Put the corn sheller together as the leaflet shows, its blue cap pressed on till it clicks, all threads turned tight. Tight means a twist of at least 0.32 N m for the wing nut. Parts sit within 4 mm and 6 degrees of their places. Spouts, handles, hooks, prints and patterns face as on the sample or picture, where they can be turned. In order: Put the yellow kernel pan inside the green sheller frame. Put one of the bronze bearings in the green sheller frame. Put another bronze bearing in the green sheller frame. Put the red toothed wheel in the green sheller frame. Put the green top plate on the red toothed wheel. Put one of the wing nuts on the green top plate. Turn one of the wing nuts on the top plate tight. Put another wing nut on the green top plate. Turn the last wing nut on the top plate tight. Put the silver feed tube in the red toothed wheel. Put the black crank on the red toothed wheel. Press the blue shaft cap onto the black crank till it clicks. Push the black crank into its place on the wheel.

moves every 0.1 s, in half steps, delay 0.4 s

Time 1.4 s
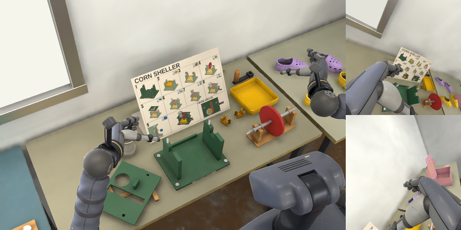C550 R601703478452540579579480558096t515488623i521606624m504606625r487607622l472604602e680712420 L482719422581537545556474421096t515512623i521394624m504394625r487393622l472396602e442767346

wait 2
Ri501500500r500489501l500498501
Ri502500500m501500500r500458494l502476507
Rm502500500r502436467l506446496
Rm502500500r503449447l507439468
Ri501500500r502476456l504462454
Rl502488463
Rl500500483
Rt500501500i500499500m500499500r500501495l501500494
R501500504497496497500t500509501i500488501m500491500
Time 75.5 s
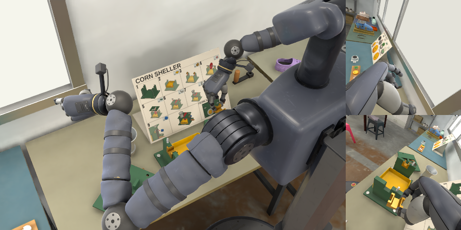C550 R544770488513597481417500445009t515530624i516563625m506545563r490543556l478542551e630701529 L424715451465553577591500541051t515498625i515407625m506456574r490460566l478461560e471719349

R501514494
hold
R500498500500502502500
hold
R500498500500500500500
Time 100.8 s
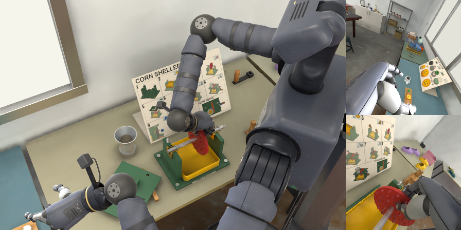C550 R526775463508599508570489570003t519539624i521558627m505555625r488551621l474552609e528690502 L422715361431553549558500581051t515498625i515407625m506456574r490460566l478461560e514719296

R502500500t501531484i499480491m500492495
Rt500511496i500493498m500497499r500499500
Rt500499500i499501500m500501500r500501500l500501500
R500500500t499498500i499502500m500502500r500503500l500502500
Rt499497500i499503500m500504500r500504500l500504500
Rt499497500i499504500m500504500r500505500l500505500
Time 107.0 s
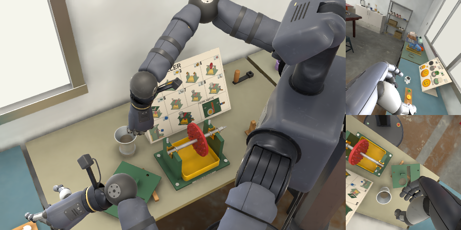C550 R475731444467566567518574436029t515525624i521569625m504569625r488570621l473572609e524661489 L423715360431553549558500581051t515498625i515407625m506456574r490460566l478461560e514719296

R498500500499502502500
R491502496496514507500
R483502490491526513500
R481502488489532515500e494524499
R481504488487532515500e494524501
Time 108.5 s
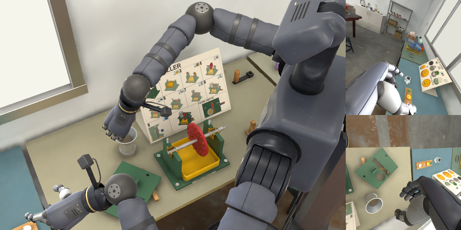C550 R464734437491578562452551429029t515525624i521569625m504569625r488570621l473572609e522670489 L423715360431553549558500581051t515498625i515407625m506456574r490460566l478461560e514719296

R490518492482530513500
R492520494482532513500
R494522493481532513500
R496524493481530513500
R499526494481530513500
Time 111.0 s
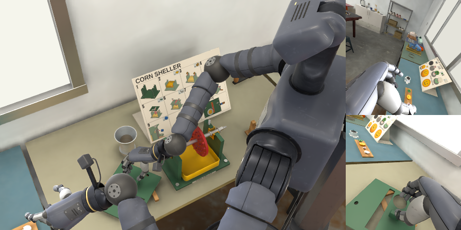C550 R468795429475595480409485539029t515525624i521569625m504569625r488570621l473572609e541727495 L423715360431553549558500581051t515498625i515407625m506456574r490460566l478461560e514719296

hold
hold
R500508500
R500516500
R501524498
R500530498
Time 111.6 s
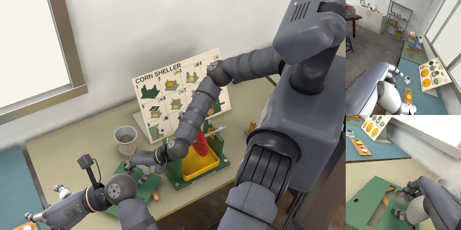C550 R469799429474594478410485542029t515525624i521569625m504569625r488570621l473572609e544731494 L423715360431553549558500581051t515498625i515407625m506456574r490460566l478461560e514719296

R500532498
R500528500e501508487
R500522502502500501500e500504490
R500518502e500506492
R502510500
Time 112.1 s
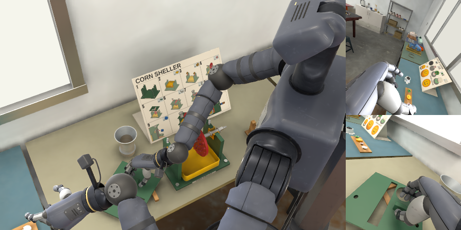C550 R469805428474594478410485542029t515525624i521569625m504569625r488570621l473572609e545734491 L423715360431553549558500581051t515498625i515407625m506456574r490460566l478461560e514719296

hold
R500502500t499499500
Rt499504500i500496500m500495500r500496500l500495500
hold
Ri500496500m500495500r500495500l500495500
Rt500504500i500496500m500495500r500495500l500495500
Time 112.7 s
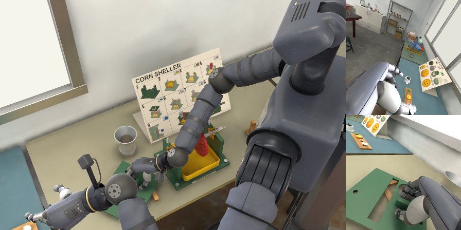C550 R469809428473594479411484542029t516525624i521569625m504569625r488570621l473572609e545735490 L423715360431553549558500581051t515498625i515407625m506456574r490460566l478461560e514719296

Rt500504500i500496500m500495500l500495500
Rt500504500i500496500m500495500r500495500l500495500
Rt499504500i500496500m500495500r500495500l500494500
Rt499504500i500496500m500495500l500494500
Rt499500500i500496500m500499500r500495500l500494500
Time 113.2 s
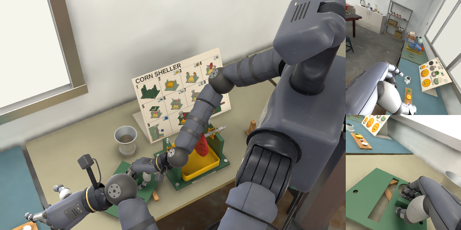C550 R469809428473594479411484542018t515530624i521564625m504562625r488563621l473565609e545735490 L423715360431553549558500581051t515498625i515407625m506456574r490460566l478461560e514719296

Rt500499500m500500499r500495500l500494500
Rt502517494i500493497m500494497l500498500
Rt504533485i499485493m501489495
Rt506543476i499479490m501487494
Rm501487494r500494497
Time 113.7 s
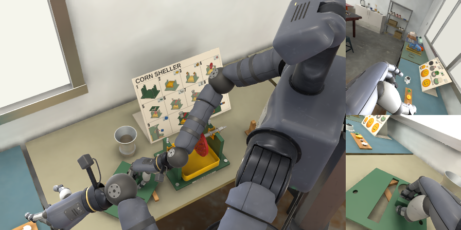C550 R469809428473594479411484542011t515533625i521559626m504558626r488557622l473556610e545735490 L423715360431553549558500581051t515498625i515407625m506456574r490460566l478461560e514719296

hold
hold
Rt506539478i503478490m501486493r501495498
hold
hold
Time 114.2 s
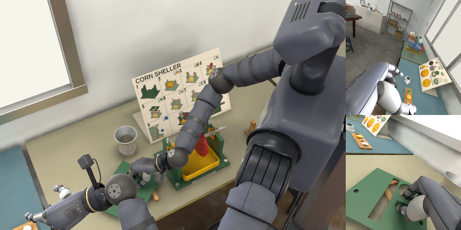C550 R469809428473594479410483541006t515536624i516558624m504557625r487555621l473555610e545735490 L423715360431553549558500581051t515498625i515407625m506456574r490460566l478461560e514719296

R500496498498500509500
R501488498498500517500t503539478i496479490
R502468500500502516500
R502452500499502513500
R500452500498500509500e496486517
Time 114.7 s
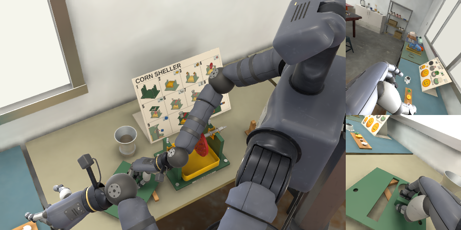C550 R469809429471593479411482542006t517536624i524558625m505557625r488550619l473555610e546736490 L422715360431553549558500581051t515498625i515407625m506456574r490460566l478461560e514719296

R500460500
R500476500t507540477i491482491m500483491r501497499
hold
R502496501
hold
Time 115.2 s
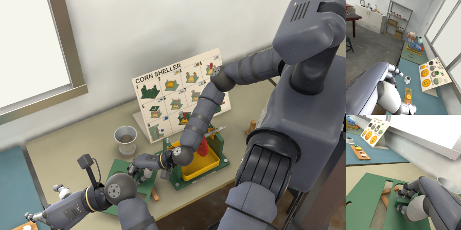C550 R469801428462590479413474542006t514536624i528556624m505559626r488551620l473555610e547736493 L423715360431553549558500581051t515498625i515407625m506456574r490460566l478461560e514719296

R502494501499498502500t508540477i490481490
R502482501499492502500
R503468503498486500500
R505450505498476500500
R506442509498470500500t506538479i497475488r500501501e492450553
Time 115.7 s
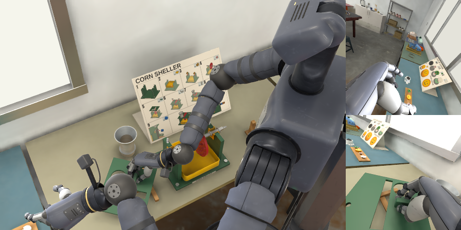C550 R469800428462590479413474542006t514536624i529555624m505559626r488552620l473555610e547735494 L422715360431553549558500581051t515498625i515407625m506456574r490460566l478461560e514719296

R505458505498480500500i498473487r499505503
R504482501498492500500
hold
hold
R503496503498496509500
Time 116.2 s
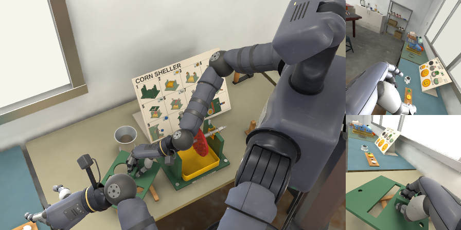C550 R470789430467590472407474525006t518537623i522560626m505557625r489545617l473555610e546727503 L422715361431553549558500581051t515498625i515407625m506456574r490460566l478461560e514719296

R503496505498490517500t503537479
R506498507497488519500
R505496505494488518500
R505496503497494511500
Rt502537479r499505504
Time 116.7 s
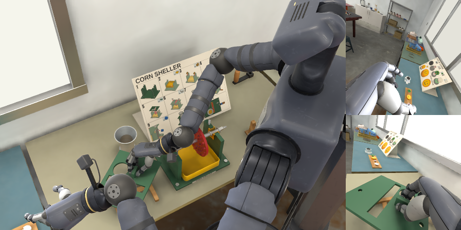C550 R470789430465589470407471522006t519538623i521561626m505557626r489546617l473555610e547726505 L422715360431553549558500581051t515498625i515407625m506456574r490460566l478461560e514719296

hold
hold
R499484502498496500500
R492468502499492502500
R482444502499486502500e478454520
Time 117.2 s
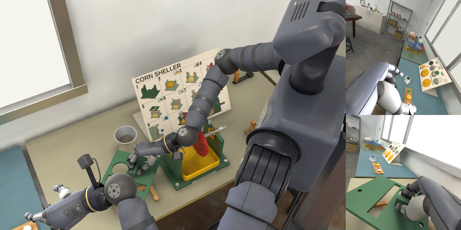C550 R470789430459585466409462516006t518538623i521561626m505557626r488546618l473555610e552729507 L422715360431553549558500581051t515498625i515407625m506456574r490460566l478461560e514719296

R474426502498478500500e468430528
R468412506500472500500t501537479m500485491r500504503
R469410508500466500500
R472414511499464502500
R477424514499464502500t500537480r499506503
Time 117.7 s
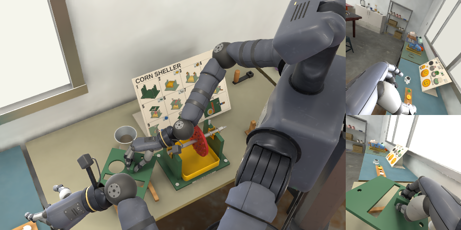C550 R467781430462584462408462509006t518538623i521561626m505557626r488546618l473555610e549724510 L422715361431553549558500581051t515498625i515407625m506456574r490460566l478461560e514719296

R483434514498464500500
R485442514498464500500
R489448515498464500500
R494454516500464500500
R500460518500464500500t499537479i499472486m504485491
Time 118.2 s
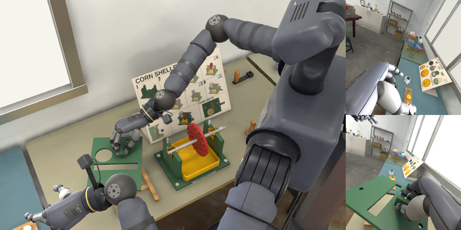C550 R460760432476584452410462479006t518538623i520561626m501555625r489545617l473555610e542700517 L422715360431553549558500581051t515498625i515407625m506456574r490460566l478461560e514719296

R505464519498464500500
R509468518498464500500e494484493
R511472518498464500500t498537479r499506504e492492492
R513476519498464500500e489496490
R517480519498464500500e489498488
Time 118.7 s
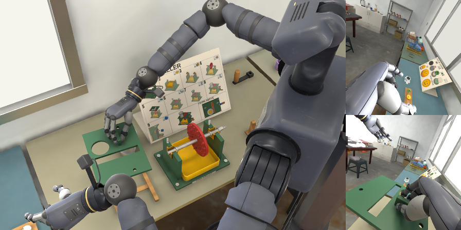C550 R459748436494585447422463449006t518537624i521561626m500555625r489545617l473555610e538683516 L422715360431553549558500581051t515498625i515407625m506456574r490460566l478461560e514719296

R521484520500462500500e488502486
R526486520500462500500t497537480m505484491r499507504e488504486
R528488522498464500500e490504484
R532490521498464499500e487506482
R536494520500464498500e488510484
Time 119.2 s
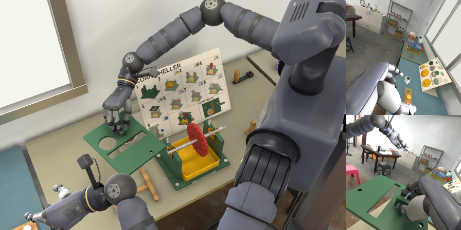C550 R463742441512585448445462426006t517537624i521561626m500556625r488546618l473555610e535680513 L422715360431553549558500581051t515498625i515407625m506456574r490460566l478461560e514719296

R538496520500464498500t497537479m505483490r499507504
R540500521498464500500
R544502520498462500500
R548506519500462498500
R548508519500464498500m502482490r500503502
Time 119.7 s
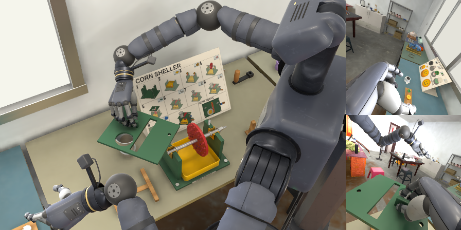C550 R473741448530585457476463410006t517537624i521560626m501556625r488546618l473555610e532682508 L422715360431553549558500581051t515498625i515407625m506456574r490460566l478461560e514719296

R552510518500464498500
R554514520500464498500t501537480i498477488m501481489r501497499
R558518519500462498500t505538480i498480489m497485491r502493497
R560522518500462500500t511539481i499485492m498483491r503488495
R562528518502464500500t517540481i499490495m502480489r504485493
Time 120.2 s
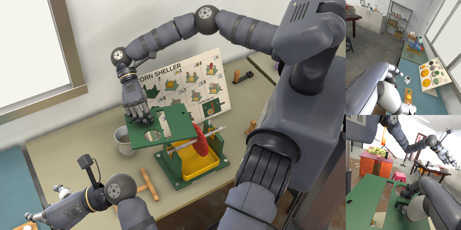C550 R484743454541585468505462408007t511536623i522557625m506559627r487553622l473555610e530684506 L422715360431553549558500581051t515498625i515407625m506456574r490460566l478461560e514719296

R562532516501466498500t518540480m500481489r503483492e506518507
R561538514500466498500i501491496m500482490
R557540513500468500500t519541479r503484493
R541530508502476500500
R526518504502486500500t516541478i499486493r504488495
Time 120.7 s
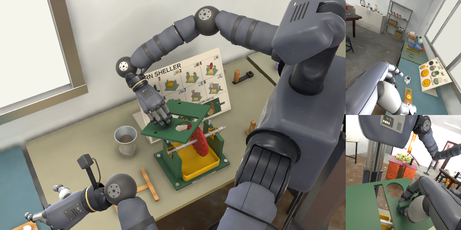C550 R501751460550585484537463415005t502534623i519550622m505559627r486559624l473555610e531685507 L422715360431553549558500581051t515498625i515407625m506456574r490460566l478461560e514719296

R513506501501492498500i499483491r503491496
R504500499500498498500t511540479r502495497
Rt506539479i502479490r500499499
Ri500475488r499504502
R500496500501500496500t502538479m499487492r499506504
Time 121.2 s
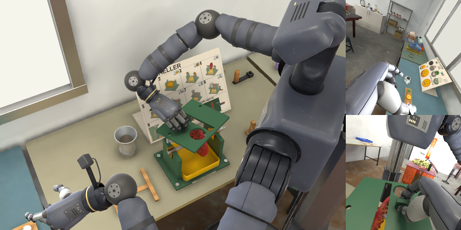C550 R512760463552585496555463425007t514535624i518557625m506558626r487550621l473555610e532689508 L422715361431553549558500581051t515498625i515407625m506456574r490460566l478461560e514719296

R498504499504496491500
R497514497507494486500
R497526495505496488500
R497536497502498493500t501538479m502486492
R502536500
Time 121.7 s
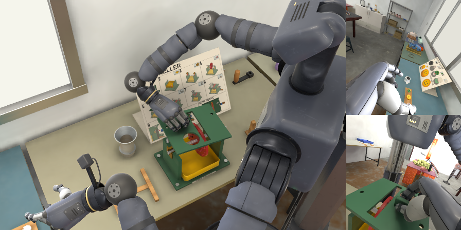C550 R512760463553585496555462426006t518536624i518559625m504555625r489544617l473555610e531690507 L423715361431553549558500581051t515498625i515407625m506456574r490460566l478461560e514719296

R502528501
R500512502
Rt500538480m504486492
hold
R500496498
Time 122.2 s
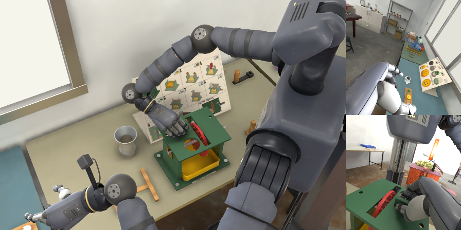C550 R512770462559581501555461426006t518536624i519559625m501554624r489545617l473555610e528699499 L422715361431553549558500581051t515498625i515407625m506456574r490460566l478461560e514719296

Rt499538479r499506504
R501500498500498498500
R501506498499494496500
R501510498
R501514498t498538479m504486491r499507504
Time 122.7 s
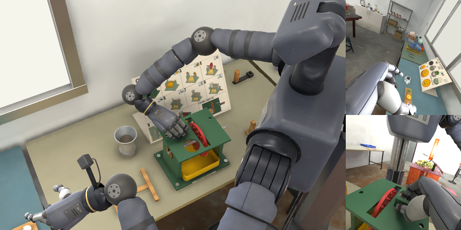C550 R512770462559581501555461426006t518536624i519559625m501554624r489545617l473555610e528699499 L422715360431553549558500581051t515498625i515407625m506456574r490460566l478461560e514719296

R500518500
R500520500
R502518500
R502514500t497538479i501474487m504485491
R500506500
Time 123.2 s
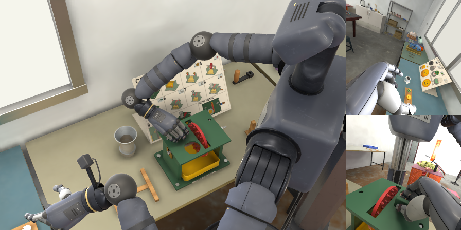C550 R512774462559580502556460428006t518536624i519559625m501554624r489545617l473555610e528702496 L422715360431553549558500581051t515498625i515407625m506456574r490460566l478461560e514719296

Rt496538479m503486492
R502502500m498488493
Rm496490495
R502506501500498500500t498529487i499481491m497492496r499505503
Rt498510497i500493498m502497499r500501501
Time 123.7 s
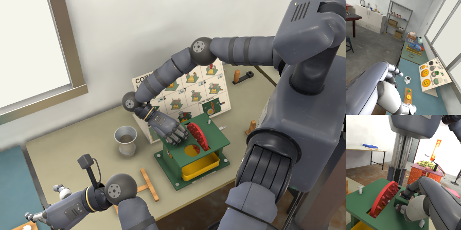C550 R512777462559581501556460428006t518536624i520559625m508555625r489546617l473555610e528706493 L423715360431553549558500581051t515498625i515407625m506456574r490460566l478461560e514719296

Rt500499500i501500500m505500500r500500499l500501500
Rt500497500i500501500m503502500r500501500l500503500
Rt499497500i500503500m502503500r500503500l500504500
Rt499496500i500504500m502504500r500505501l500505500
Rt497489500i499511500m501511500r499516503l500510500
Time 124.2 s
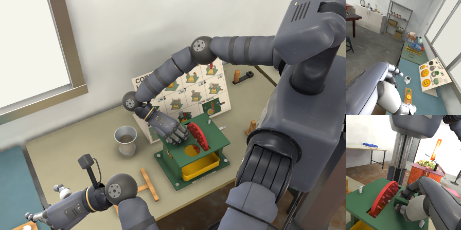C550 R512777462558581502557461428008t519535624i521560626m507556625r489547618l473555610e528705494 L423715360431553549558500581051t515498625i515407625m506456574r490460566l478461560e514719296

Rt496488500i499509500m499510500r499518503l501509500
Rt495487500i499505500m497507500r499519503l500508500
Rt494487501i499500500m497503500r500510502l499506500
Rt493488501m497501500r500504501
Rt493488502i500499500m497501500
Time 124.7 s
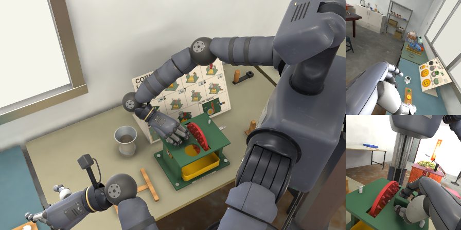C550 R512778462559581502557460428020t519531623i522568626m509564625r488557619l473564610e528706494 L423715360431553549558500581051t515498625i515407625m506456574r490460566l478461560e514719296

Rt492487502m498500500
hold
Rt492486502
R499506502t491486502
R499496502
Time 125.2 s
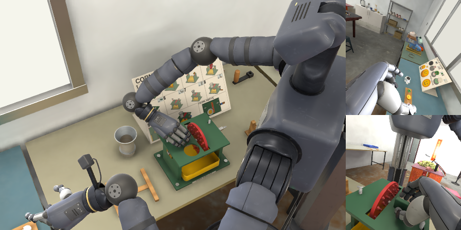C550 R512777462559581502557460428027t518527623i521570626m505569625r488570621l472571610e528706493 L423715360431553549558500581051t515498625i515407625m506456574r490460566l478461560e514719296

R499486502t491485501
R499470502t493488500
R499458502
R500460500t504506500
R502470500t506510500
R502484500t506510500
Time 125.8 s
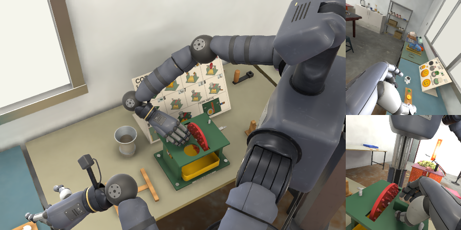C550 R512775462559581502557460428035t512519625i521569626m504569625r488570621l472571610e528704495 L423715360431553549558500581051t515498625i515407625m506456574r490460566l478461560e514719296

hold
Rt502503500
hold
hold
Rt500497500i500505501m500496498r500499500
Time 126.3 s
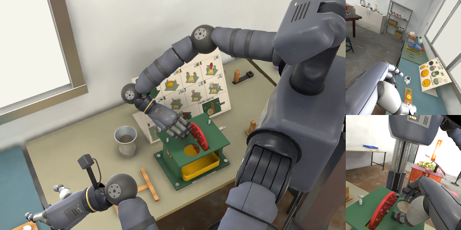C550 R512767462559581502557461428033t513521625i521569626m504569625r488570621l472571610e528698499 L423715360431553549558500581051t515498625i515407625m506456574r490460566l478461560e514719296

Rt499486501i498517502m501483486r500489495l501495498
R500500500t500473500i496529500m501476469r502472475l505477488
Rt500469498i495529497m502479460r502473458l507467469
Rt501477497i496519496m501492468r502484455l505476459
Rm501499480r501496473l501491465
Rt500495499m500500491l500499483
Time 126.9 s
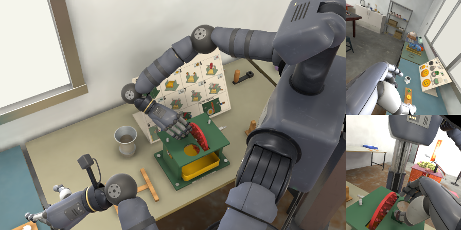C550 R512767462559581502557460428034t515520625i521576627m504563621r488567620l473570609e528698499 L423715360431553549558500581051t515498625i515407625m506456574r490460566l478461560e514719296

Rr500500498l501500495
Rm500500498r500501496l500500496
Rt500507502i500498501
R508492498t500512502i500490502
R516480496t500511501i500489501r500500499
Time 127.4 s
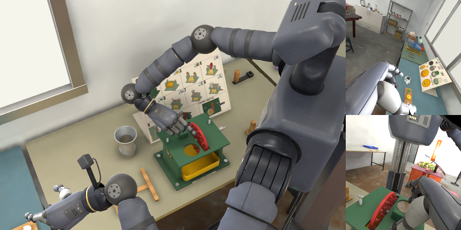C550 R512767462559581502557460428072t515488623i515605624m506543576r490539570l479538563e528698499 L423715360431553549558500581051t515498625i515407625m506456574r490460566l478461560e514719296

R535464500t500511500i500486501
R555450505t500509500i500489500e524446554
R571446522t500511500i500488500
R579450538t500511500i500490500
R580460557t500510500i500489500
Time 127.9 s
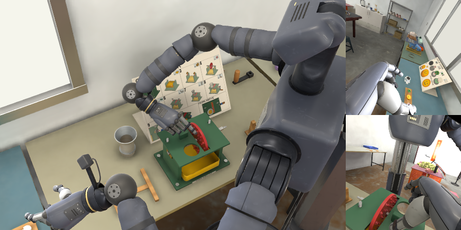C550 R514765461559581502557460428057t515498625i515596626m506544574r490540566l478539560e529696501 L422715360431553549558500581051t515498625i515407625m506456574r490460566l478461560e514719296

R575470570t500510500i500489500
R569480580t500509500i500495500
R564486583500502498500t500499499i500497499
R555490583499512502500t501513497i501483496m500500498r500500498l501501499
R549496581498524509500t500500499i500498500m500500501r500500499l501500500
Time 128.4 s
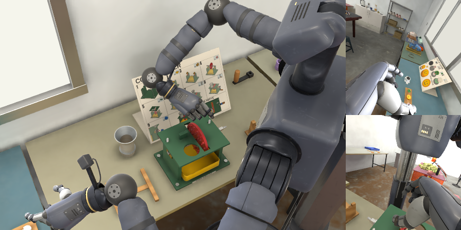C550 R532752469558581502557461428033t515513625i515579626m506544574r490540566l478539559e541682520 L423715360431553549558500581051t515498625i515407625m506456574r490460566l478461560e514719296

R543500576497530513500t501516497i501487497m500500499r500500498l501500499e618502551
R538502573497532513500t499497501i499508501m500500501r500500501l500500501
R534502570499534513500i499506501
R529504567499534515500
R528508563502534516500t500497501
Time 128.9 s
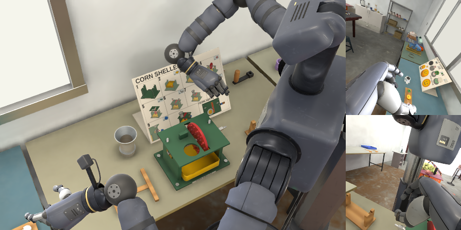C550 R549749491556583495551462423014t515525623i516564624m506544573r490540565l479539559e565676536 L422715360431553549558500581051t515498625i515407625m506456574r490460566l478461560e514719296

R526510564502532516500e592516506
R524512564503532514500
R523512562503534514500
R519514561506534515500
R519516561506534515500
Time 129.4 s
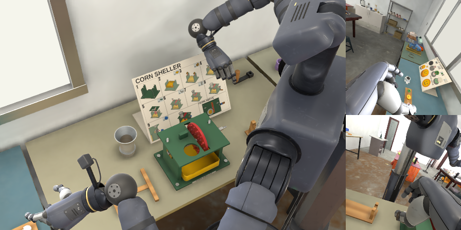C550 R558750511537590478527467409020t515522624i515571625m506544574r490540566l479539560e600679544 L423715360431553549558500581051t515498625i515407625m506456574r490460566l478461560e514719296

R519518559505534513500
R516518558507534513500
R514520558509534512500
R514522558509534512500
R512524557511534512500
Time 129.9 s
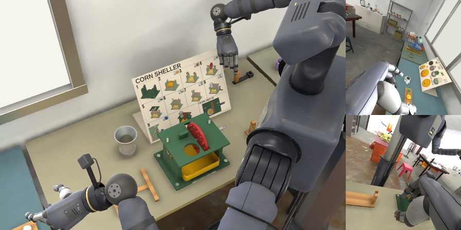C550 R562754527517595473503472404020t515522625i515571625m506544574r490540566l479539560e615681542 L423715360431553549558500581051t515498625i515407625m506456574r490460566l478461560e514719296

R509526555511534512500
R509528555511532512500
R508530556513534509500
R505532554513534509500
R505536552515534509500
